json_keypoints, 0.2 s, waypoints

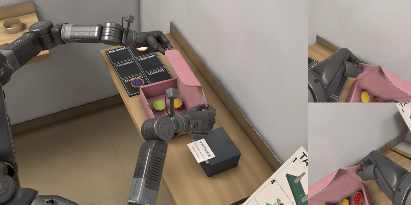R 687 -127 171, 57 70 -43, 78 -63 0, 0, tips 14 41 123, 16 54 124, 7 44 63, -10 42 57, -22 41 51. L 699 160 170, 50 -75 -44, -83 -56 0, 0, tips 14 -40 124, 16 -52 125, 6 -44 66, -9 -40 58, -21 -40 53. Base. Camera 252 -736 985, 27 62 -74, 92 -39 1
{"right": {"points": [619.1, -211.0, 223.5, 679.2, -120.5, 171.4, 694.8, -133.1, 171.5], "thumb": [14.3, 41.0, 122.9], "index": [16.5, 53.9, 124.3], "middle": [6.6, 44.3, 63.4], "ring": [-9.7, 41.6, 56.8], "little": [-21.5, 41.4, 51.3]}, "left": {"points": [638.7, 249.5, 222.6, 690.4, 154.2, 170.2, 707.0, 165.3, 170.2], "thumb": [14.4, -39.8, 123.9], "index": [16.5, -52.4, 125.3], "middle": [6.5, -43.7, 65.9], "ring": [-9.5, -40.1, 58.0], "little": [-21.4, -40.4, 52.7]}, "base": [0.0, 0.0, 0.000]}

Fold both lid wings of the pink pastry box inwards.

{"right": {"points": [599.7, -197.4, 221.6, 672.6, -116.4, 170.4, 686.2, -131.1, 170.4], "thumb": [17.5, 55.0, 117.5], "index": [19.4, 37.7, 117.1], "middle": [6.5, 44.9, 63.0], "ring": [-10.5, 42.2, 56.4], "little": [-21.3, 41.6, 50.9]}, "left": {"points": [619.4, 238.0, 220.3, 684.8, 150.8, 169.2, 699.6, 164.2, 169.1], "thumb": [18.0, -58.5, 116.3], "index": [20.1, -33.8, 117.2], "middle": [6.5, -43.7, 64.3], "ring": [-9.5, -40.8, 57.2], "little": [-21.2, -40.6, 51.8]}, "base": [-0.1, -0.1, 0.000]}
